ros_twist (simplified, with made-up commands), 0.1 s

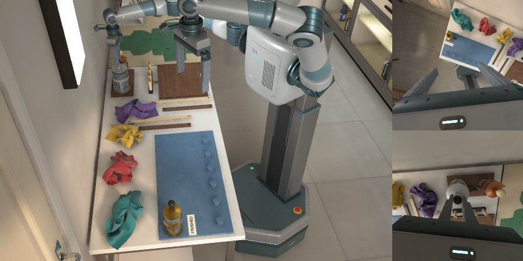R 474 -772 209, 0 0 -100, -65 -76 0, 25. L 584 142 647, 0 0 -100, 0 -100 0, 128. Base. Camera 1169 1035 1377, -41 -62 -67, -83 56 -1

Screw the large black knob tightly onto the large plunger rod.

right_twist: {linear: {x: -0.002, y: 0.000, z: -0.015}, angular: {x: 0.00, y: 0.00, z: -0.17}}
right_gripper: {position: 0.000}
left_twist: {linear: {x: 0.000, y: 0.000, z: 0.000}, angular: {x: 0.00, y: 0.00, z: 0.00}}
left_gripper: {position: 0.128}
cmd_vel: {linear: {x: 0.000, y: 0.000}, angular: {z: 0.00}}
